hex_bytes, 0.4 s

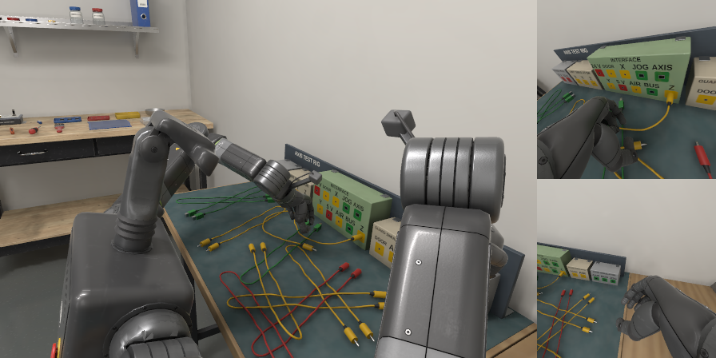R 222 259 400, -14 88 46, 95 0 30, 25, tips 15 27 124, 21 66 125, 4 67 125, -12 68 122, -28 69 109. L 128 470 856, 33 94 -12, -33 0 -94, 14, tips 17 -27 106, 17 -67 108, 6 -44 74, -10 -40 66, -21 -39 60. Base. Camera 531, 1 35 94, 100 -2 0

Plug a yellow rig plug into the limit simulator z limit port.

8077FD801800800800BD78008008008008008008008008008008008008008008005F87D384168584CB8EDB6800800800800800800800800800800800800800800800800800800
